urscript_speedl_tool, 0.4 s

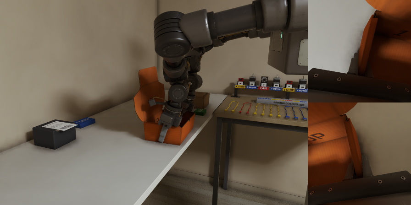R 113 369 1127, -31 94 12, 38 1 93, 13. L 32 372 925, -29 95 12, 37 0 93, 9. Base. Camera 1191, 0 23 97, 100 0 0

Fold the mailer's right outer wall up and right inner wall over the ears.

speedl(in_tool([0.002, -0.002, 0.000, 0.00, 0.00, 0.00]), a=5) # right
rq_move(255) # right
speedl(in_tool([0.000, 0.000, 0.000, 0.00, 0.00, 0.00]), a=5) # left
rq_move(255) # left
set_base([0.000, 0.000, 0.000])
